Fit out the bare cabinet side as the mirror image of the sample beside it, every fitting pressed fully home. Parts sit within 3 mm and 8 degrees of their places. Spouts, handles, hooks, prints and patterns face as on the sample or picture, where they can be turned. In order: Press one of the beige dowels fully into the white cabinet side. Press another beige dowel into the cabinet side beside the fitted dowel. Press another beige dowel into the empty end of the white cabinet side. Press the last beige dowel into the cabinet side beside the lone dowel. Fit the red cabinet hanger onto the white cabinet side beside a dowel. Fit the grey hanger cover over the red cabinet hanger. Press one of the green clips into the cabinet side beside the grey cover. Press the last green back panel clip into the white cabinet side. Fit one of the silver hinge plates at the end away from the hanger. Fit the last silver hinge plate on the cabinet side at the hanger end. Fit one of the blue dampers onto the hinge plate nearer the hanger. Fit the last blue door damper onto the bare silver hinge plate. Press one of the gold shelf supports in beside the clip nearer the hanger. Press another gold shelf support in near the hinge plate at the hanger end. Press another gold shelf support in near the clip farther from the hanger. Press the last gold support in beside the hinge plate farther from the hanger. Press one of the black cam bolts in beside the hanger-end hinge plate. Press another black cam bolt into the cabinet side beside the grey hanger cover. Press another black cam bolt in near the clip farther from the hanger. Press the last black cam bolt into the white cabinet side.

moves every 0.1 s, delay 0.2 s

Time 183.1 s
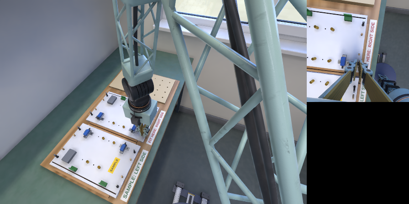C551 R486675340501600501592500461006e501477313

hold
hold
hold
hold
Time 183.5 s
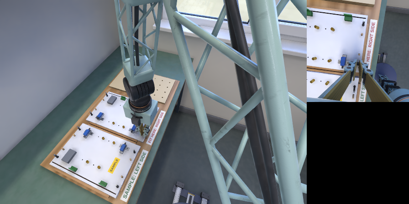C551 R486676340499600501592501462020e501477313

hold
R500496500
R500489500
R500478501
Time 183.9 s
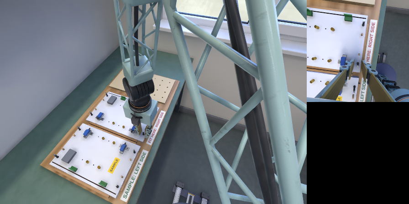C551 R486675339500600501592500462030e501476312

R501465502
R506460509
R514463522
R521473533
